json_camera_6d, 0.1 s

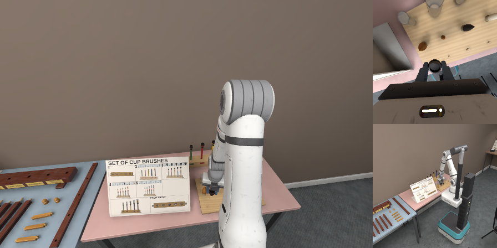R 134 353 743, 0 83 56, 99 9 -13, 33. Base. Camera 819, 0 -83 -56
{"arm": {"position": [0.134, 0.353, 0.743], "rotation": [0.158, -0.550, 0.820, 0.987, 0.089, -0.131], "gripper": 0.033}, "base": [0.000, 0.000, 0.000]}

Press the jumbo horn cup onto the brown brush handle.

{"arm": {"position": [0.179, 0.312, 0.734], "rotation": [0.158, -0.542, 0.825, 0.987, 0.088, -0.132], "gripper": 0.000}, "base": [0.000, 0.000, 0.000]}
